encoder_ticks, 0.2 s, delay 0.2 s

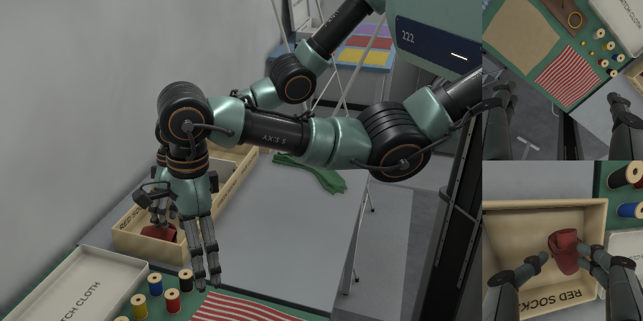R joints 31 11 44 21 -69 -61, 593 -311 82, 15 16 -97, 63 75 22, 41, tips 0 -30 146, 12 28 147, -12 29 147. L joints 44 -17 64 -13 -109 98, 613 97 312, 0 0 -100, 0 -100 0, 126, tips 0 75 145, 12 -74 147, -12 -74 147. Torso joints 940. Base. Camera 733 662 800, -29 -82 -50, -94 34 -1
2403,2176,2553,2289,1262,1349,41,0,-30,146,12,28,147,-12,29,147,2552,1856,2780,1903,803,3159,126,0,75,145,12,-74,147,-12,-74,147,940,0,0,2048

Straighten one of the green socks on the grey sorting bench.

2370,2178,2675,2260,1167,1385,42,0,-31,146,12,29,147,-12,30,147,2551,1856,2783,1902,802,3159,126,0,75,145,12,-74,147,-12,-74,147,940,0,0,2048
